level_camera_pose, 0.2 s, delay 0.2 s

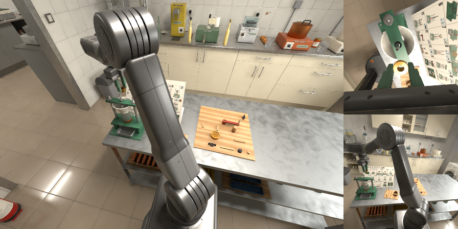R -262 420 621, 1 100 0, 47 0 88, 30. Base. Head 13 45. Camera 762, 0 71 71, 100 0 0
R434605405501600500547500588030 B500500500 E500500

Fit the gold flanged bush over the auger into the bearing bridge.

R427603407500600500547500588000
